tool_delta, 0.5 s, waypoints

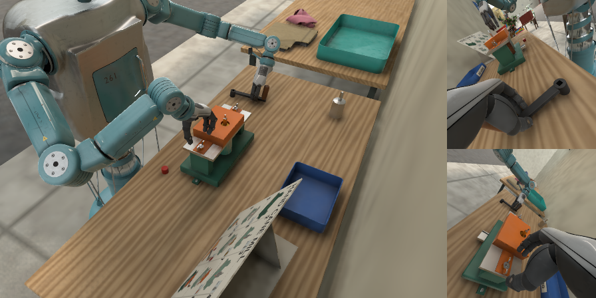R -66 609 698, 0 100 0, 70 -1 72, 52, tips 15 13 125, 24 80 126, 6 80 125. L 143 777 1154, -14 99 4, 24 -1 97, 17, tips 15 -31 124, 21 -63 125, 4 -63 124. Base. Camera 797, 1 69 72, 100 -1 0

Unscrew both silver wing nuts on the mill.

R500500500500500499501t500500500i500500500m500500500 L502500483500499501535t500518500i500484500m500483501 B499500500
